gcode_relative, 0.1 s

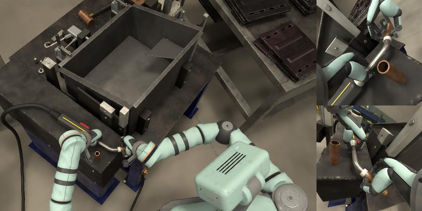R 434 248 802, -6 29 -95, 99 17 -1, 6, tips 19 28 90, 15 54 93, 5 38 53. L 478 351 797, 0 0 -100, -72 70 0, 0, tips 16 -40 101, 18 -45 105, 6 -40 102. Camera 36 332 1982, 44 -19 -88, -16 -98 14

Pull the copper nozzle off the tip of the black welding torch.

T1 G91 G1 X-0.2 Y-0.7 Z-0.1 A0.0 B0.0 C0.0 S0.0
